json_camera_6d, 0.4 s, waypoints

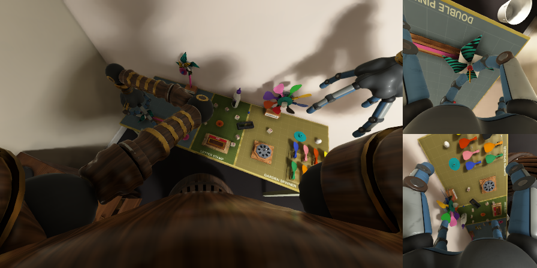R 510 -101 494, -1 43 90, -99 11 -6, 195, tips 0 -110 179, 110 0 179, 0 110 179, -110 0 179. L -376 -147 850, 0 43 90, -73 62 -29, 25, tips 0 22 163, 146 0 158, 0 -22 162, -146 0 158. Camera 762, 0 -43 -90
{"right": {"position": [0.510, -0.101, 0.494], "rotation": [0.124, 0.894, -0.431, -0.992, 0.110, -0.059], "gripper": 0.195, "thumb": [0.000, -0.110, 0.179], "index": [0.110, 0.000, 0.179], "middle": [0.000, 0.110, 0.179], "ring": [-0.110, 0.000, 0.179]}, "left": {"position": [-0.376, -0.147, 0.850], "rotation": [0.687, 0.656, -0.312, -0.727, 0.621, -0.293], "gripper": 0.025, "thumb": [0.000, 0.022, 0.163], "index": [0.146, 0.000, 0.158], "middle": [0.000, -0.022, 0.162], "ring": [-0.146, 0.000, 0.158]}}

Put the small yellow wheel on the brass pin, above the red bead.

{"right": {"position": [0.510, -0.101, 0.494], "rotation": [0.124, 0.894, -0.431, -0.992, 0.110, -0.059], "gripper": 0.195, "thumb": [0.000, -0.110, 0.179], "index": [0.110, 0.000, 0.179], "middle": [0.000, 0.110, 0.179], "ring": [-0.110, 0.000, 0.179]}, "left": {"position": [-0.377, -0.165, 0.811], "rotation": [0.687, 0.656, -0.313, -0.727, 0.621, -0.294], "gripper": 0.025, "thumb": [0.000, 0.022, 0.163], "index": [0.146, 0.000, 0.158], "middle": [0.000, -0.021, 0.162], "ring": [-0.145, 0.000, 0.158]}}
